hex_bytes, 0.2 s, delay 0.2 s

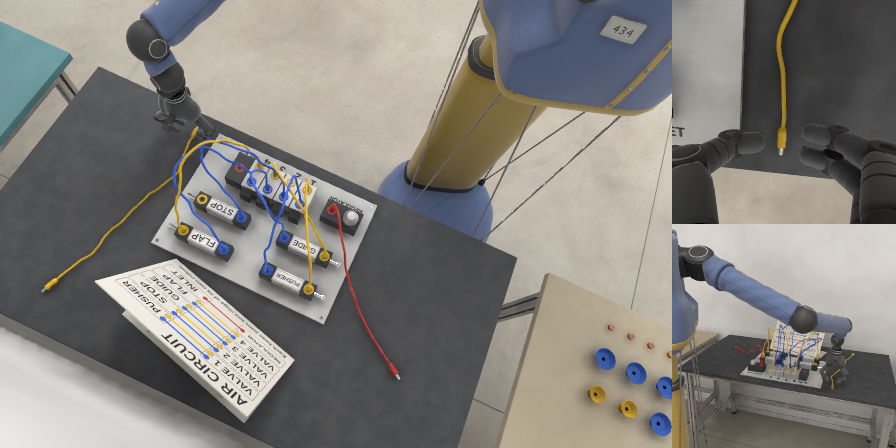R -302 1213 687, 1 100 1, -94 0 35, 41, tips 0 -34 159, 15 30 160, -15 30 160. Base. Camera 1251, 10 94 32, 99 -10 0

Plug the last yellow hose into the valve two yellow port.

7E77F3884800800800CE28008008008008008008007F4800800800800
